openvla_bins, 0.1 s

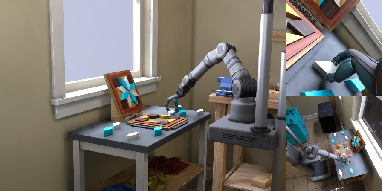R 173 93 2371, -1 98 18, -81 -11 58, 36, tips 13 13 105, 18 62 105, 4 61 106. Base. Camera 527, 1 -99 -17

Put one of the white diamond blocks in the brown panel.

127 120 125 128 128 128 66 128 130 128 128 127 128 128 128 128 128 128 128
